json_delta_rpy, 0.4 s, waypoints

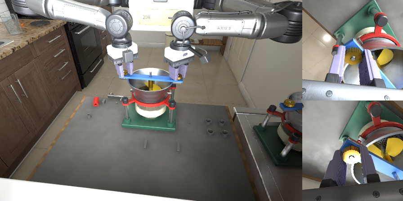R 408 -106 221, -1 0 -100, -66 75 1, 27. L 407 91 221, 0 0 -100, 64 -77 0, 27. Base. Camera 1001 64 549, -79 -9 -61, -12 99 0

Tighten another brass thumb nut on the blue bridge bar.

{"right": {"position": {"x": -1.1, "y": 3.1, "z": -1.2}, "rotation": {"roll": -0.5, "pitch": 0.0, "yaw": -49.0}, "grip": 0.00}, "left": {"position": {"x": -1.1, "y": -2.5, "z": 0.0}, "rotation": {"roll": -0.4, "pitch": -0.3, "yaw": -48.5}, "grip": 0.00}, "base": {"forward": -0.1, "left": 0.0, "turn_left": 0.0}}
